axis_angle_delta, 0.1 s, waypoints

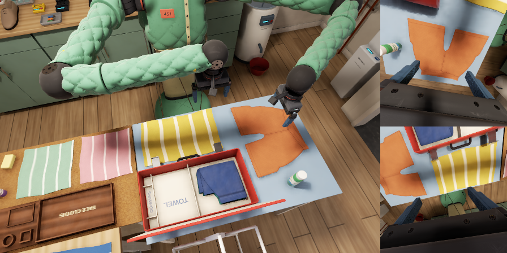R 640 50 1152, 0 0 -100, 0 -100 0, 110. L 720 334 1062, 0 0 -100, -100 0 0, 110. Base. Camera 1132 -110 1836, -48 7 -87, 20 98 -3

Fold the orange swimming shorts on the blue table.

right position: 0.0 0.0 0.0; rotation: 0.44 -0.90 0.03 0.1
left position: 0.0 0.1 0.0
base: 0.5 8.7 1.1
